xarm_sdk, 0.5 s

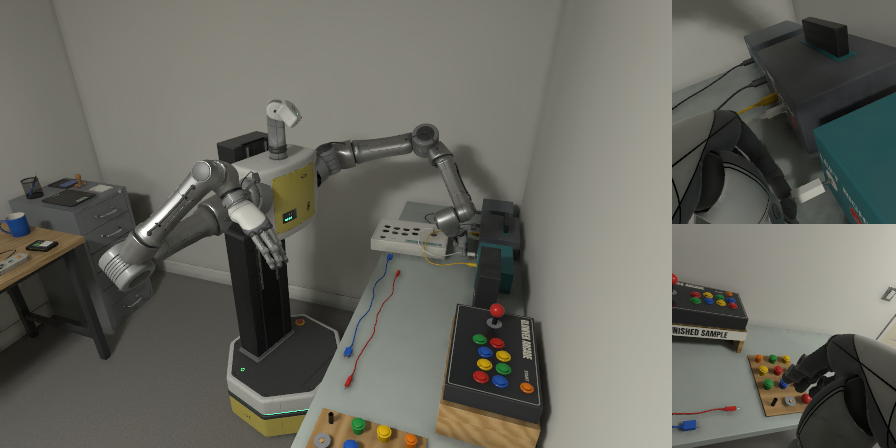R 381 -381 333, 18 18 -97, 94 -33 12, 104, tips 9 -10 133, 25 112 135, 7 113 135, -11 113 131. L 641 389 34, 29 9 -95, 27 -96 -1, 0, tips 18 -43 122, 19 -60 124, 7 -47 71, -11 -45 63. Base. Camera 1080 -1024 904, -53 71 -47, 80 60 -1
right.set_servo_cartesian([381.0, -381.4, 333.2, 173.2, -13.0, 72.2])
right.set_gripper_position(850)
right.move_thumb(8.8, -10.0, 133.1)
right.move_index(24.9, 112.3, 134.9)
right.move_middle(6.5, 112.7, 135.3)
right.move_ring(-11.4, 113.1, 131.3)
left.set_servo_cartesian([640.6, 388.6, 34.3, -179.6, -17.7, 15.6])
left.set_gripper_position(0)
left.move_thumb(18.3, -42.7, 122.5)
left.move_index(19.1, -59.5, 124.1)
left.move_middle(7.4, -47.4, 70.7)
left.move_ring(-11.2, -45.5, 62.8)
base.move(0.0, 0.0, 0.0)

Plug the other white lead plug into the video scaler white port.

right.set_servo_cartesian([380.8, -381.7, 333.2, 173.2, -12.9, 72.2])
right.move_thumb(8.8, -9.9, 133.1)
left.set_servo_cartesian([654.6, 392.4, 34.9, -179.6, -17.8, 15.6])
left.set_gripper_position(2)
left.move_thumb(18.4, -48.1, 120.4)
left.move_index(20.0, -54.3, 121.6)
left.move_middle(6.4, -47.3, 73.0)
left.move_ring(-10.8, -44.5, 64.4)
